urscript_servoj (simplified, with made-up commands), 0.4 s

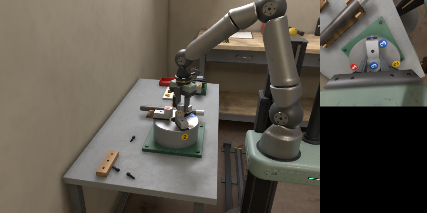R joints 119 12 16 119 -5 49 -70, -64 -399 141, -1 0 -100, 50 87 0, 32. Torso joints 418. Base. Camera 1021 -273 677, -88 -18 -44, -20 98 0
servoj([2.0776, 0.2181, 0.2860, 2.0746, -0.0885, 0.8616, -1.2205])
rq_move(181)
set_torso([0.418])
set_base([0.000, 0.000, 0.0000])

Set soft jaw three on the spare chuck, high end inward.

servoj([2.0694, 0.2327, 0.2817, 2.0842, -0.1023, 0.8396, -1.2154])
rq_move(255)
